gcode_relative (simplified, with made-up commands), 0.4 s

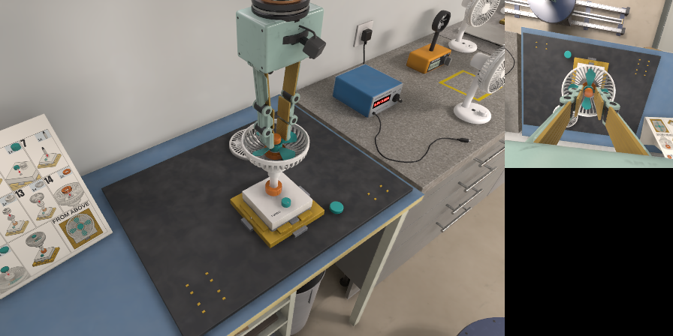R 493 -682 243, 0 0 -100, 100 3 0, 30. Camera 850 -235 689, -40 -60 -69, -82 57 -2

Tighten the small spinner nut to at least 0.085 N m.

G91 G1 X0.1 Y-0.1 Z0.2 A0.0 B-0.1 C35.0 S29.8
